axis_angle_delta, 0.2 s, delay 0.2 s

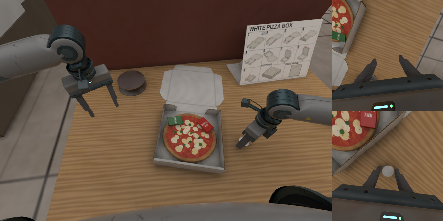R 359 -366 22, -1 0 -100, 52 -86 0, 53. L 491 195 162, -1 0 -100, -44 90 0, 83. Base. Head -6 54. Camera 127 -8 628, 58 -6 -82, -10 -100 0

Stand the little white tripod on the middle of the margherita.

right position: 0.0 0.0 0.0; rotation: -0.01 -1.00 -0.01 0.4; gripper: 4.7
left position: 0.0 0.0 0.0
base: 0.0 0.0 0.0
